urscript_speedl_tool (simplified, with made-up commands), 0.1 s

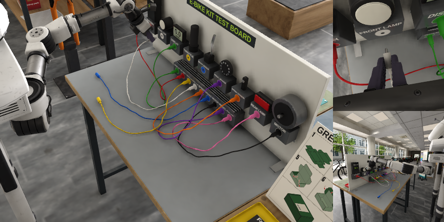R -69 863 1453, 42 87 26, 53 0 -85, 12. Base. Camera 1036, 0 67 75, 100 0 0

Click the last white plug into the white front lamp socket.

speedl(in_tool([0.015, -0.001, 0.011, 0.00, 0.00, 0.00]), a=5)
rq_move(255)
set_base([0.000, 0.000, 0.00])
